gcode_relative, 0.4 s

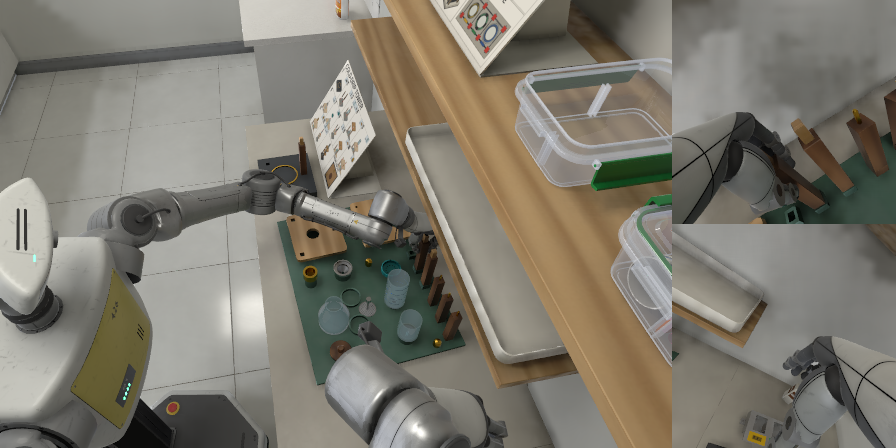R 657 -170 529, 0 0 -100, 100 0 0, 104, tips 9 -10 133, 25 112 135, 7 113 135, -11 113 131. L 772 423 129, 7 2 -100, -96 -26 -7, 18, tips 16 -33 135, 26 -67 135, 7 -68 135, -11 -44 71. Base. Camera 510 -342 1200, 1 62 -78, 100 -1 0

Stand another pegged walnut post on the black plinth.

T2 G91 G1 X0.5 Y-0.4 Z8.2 A0.0 B0.0 C0.0 S2.2
T2 M100 (thumb) 1.4 -8.9 -3.7
T2 M100 (index) -0.9 4.7 -1.4
T2 M100 (middle) -0.9 4.1 -1.6
T2 M100 (ring) 0.0 0.7 -3.8
